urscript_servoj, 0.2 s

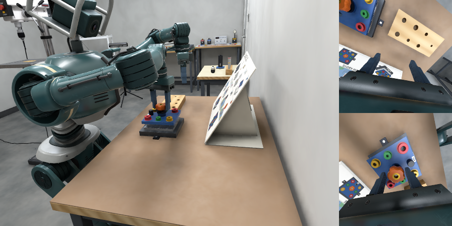R joints 103 2 -87 104 -76 90 -151, 303 78 101, 0 0 -100, -96 27 0, 52. L joints 134 63 -112 120 -65 96 -111, 358 269 168, 0 0 -100, -26 97 0, 80. Torso joints 278. Base. Camera 570 -701 395, -27 89 -37, 96 26 -7
servoj([1.8007, 0.0295, -1.5168, 1.8215, -1.3296, 1.5715, -2.6420]) # right
rq_move(135) # right
servoj([2.3416, 1.1068, -1.9627, 2.0874, -1.1380, 1.6766, -1.9413]) # left
rq_move(69) # left
set_torso([0.278])
set_base([0.000, 0.000, 0.0000])

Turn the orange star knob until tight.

servoj([1.7854, 0.0282, -1.5043, 1.8208, -1.3415, 1.5876, -2.8149]) # right
rq_move(226) # right
servoj([2.3410, 1.1063, -1.9628, 2.0864, -1.1380, 1.6766, -1.9418]) # left
